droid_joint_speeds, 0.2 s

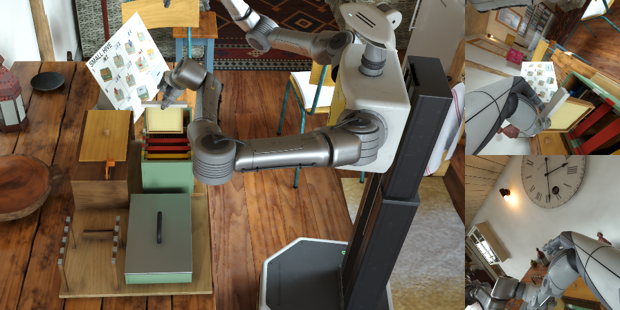R joints 51 49 7 87 -77 77 -142, 605 -224 571, -16 92 -37, 96 23 18, 104, tips 9 -10 133, 25 112 135, 7 113 135, -11 113 131. L joints 85 42 -74 112 60 -51 9, 656 -59 301, 44 4 -90, -16 99 -3, 5, tips 16 -35 134, 17 -65 135, 7 -49 68, -11 -46 60. Torso joints 715. Base. Camera 381 1365 1379, 2 -75 -67, -99 -9 6

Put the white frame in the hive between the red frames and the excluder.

[0.00, 0.00, 0.00, 0.01, 0.00, 0.00, 0.01, 0.00, 0.000, 0.000, 0.000, 0.000, 0.000, 0.000, 0.000, 0.000, 0.000, 0.000, 0.000, 0.000, 0.02, -0.18, -0.01, -0.05, -0.11, -0.08, 0.13, 1.00, 0.000, 0.000, 0.000, 0.000, 0.000, 0.000, 0.000, 0.000, 0.000, 0.000, 0.000, 0.000, 0.000, 0.000, 0.000, 0.00]
